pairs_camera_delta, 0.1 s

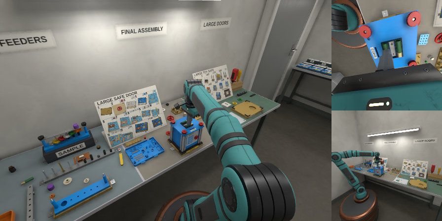R 135 71 955, -1 82 57, -55 -48 68, 0. Base. Camera 771, 1 -83 -56

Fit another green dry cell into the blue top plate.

position x=-2 y=-3 z=-3 rotation rx=-0.5 ry=+0.1 rz=-0.1 | base forward=+0 left=+0 turn_left=+0.0
